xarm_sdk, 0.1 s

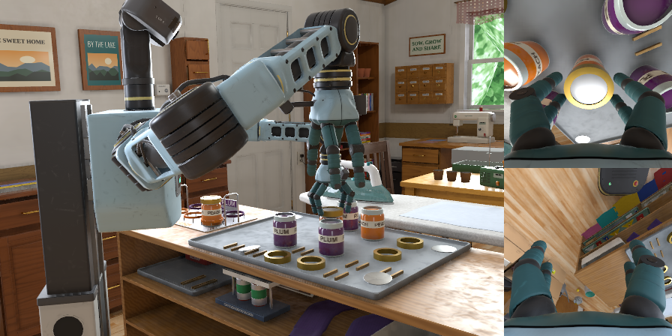R 368 -331 315, 0 0 -100, 0 100 0, 112, tips 19 -66 131, 19 66 131, -19 66 131, -19 -66 131. L 564 298 107, 0 0 -100, -98 -17 0, 70, tips 18 43 130, 19 -43 131, -19 -43 131, -19 43 131. Base. Camera 112 -1116 445, 15 98 -14, 99 -16 -4
right.set_servo_cartesian([368.1, -330.9, 315.0, 179.9, 0.0, 180.0])
right.set_gripper_position(850)
right.move_thumb(18.6, -65.9, 131.1)
right.move_index(18.6, 65.7, 131.2)
right.move_middle(-18.6, 65.7, 131.2)
right.move_ring(-18.6, -65.7, 131.2)
left.set_servo_cartesian([563.7, 297.7, 106.6, -179.9, 0.1, -80.0])
left.set_gripper_position(533)
left.move_thumb(18.3, 43.1, 130.4)
left.move_index(18.6, -43.1, 130.8)
left.move_middle(-18.6, -42.7, 131.0)
left.move_ring(-18.6, 42.8, 130.7)
base.move(0.0, 0.0, 0.0)

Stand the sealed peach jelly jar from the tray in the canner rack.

right.set_servo_cartesian([368.2, -330.9, 315.0, 180.0, -0.1, 180.0])
right.move_thumb(18.6, -65.8, 131.2)
left.set_servo_cartesian([563.0, 298.3, 108.2, -179.9, 0.0, -80.1])
left.set_gripper_position(442)
left.move_thumb(18.3, 37.2, 130.4)
left.move_index(18.6, -37.2, 130.8)
left.move_middle(-18.6, -37.7, 131.0)
left.move_ring(-18.6, 36.8, 130.7)
base.move(-0.1, 0.0, 0.0)
